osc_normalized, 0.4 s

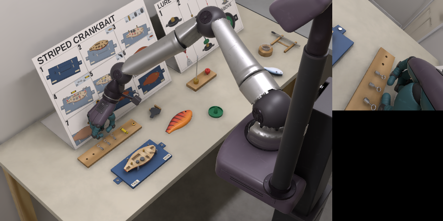R 588 165 38, -1 -1 -100, 13 99 -2, 7, tips 17 31 106, 18 63 108, 6 43 73, -10 40 65, -21 39 59. Base. Camera -303 1023 1408, 41 -57 -71, -80 -59 1

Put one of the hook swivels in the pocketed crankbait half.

[-0.004, 0.035, -0.093, -0.001, 0.002, 0.043, 0.84, 0.000, 0.000, 0.000, 0.000, 0.000, 0.000, 0.000, 0.000, 0.000, 0.000, 0.000, 0.000, 0.000, 0.000, 0.000, 0.000, 0.000, 0.000]
